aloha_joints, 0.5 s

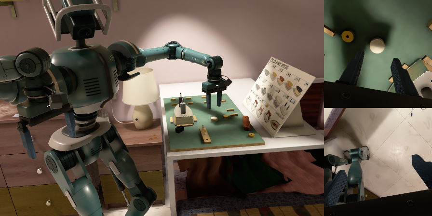R joints 10 107 10 123 -65 97 -145, 307 -370 275, 0 0 -100, 0 -100 0, 110. L joints 76 82 -81 104 -93 86 -10, 396 441 98, -1 0 -100, -52 -85 0, 47. Torso joints 388. Base. Camera 901 -714 603, -53 76 -38, 83 56 -6
[1.330, 1.430, -1.422, 1.808, -1.621, 1.497, -0.171, 0.42, 0.171, 1.860, 0.180, 2.154, -1.135, 1.697, -2.530, 1.00, 0.388, 0.000, 0.000, 0.000]

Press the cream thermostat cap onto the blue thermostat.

[1.292, 1.423, -1.442, 1.797, -1.646, 1.437, -0.172, 0.42, 0.170, 1.860, 0.180, 2.153, -1.136, 1.697, -2.530, 1.00, 0.388, 0.000, 0.000, 0.000]
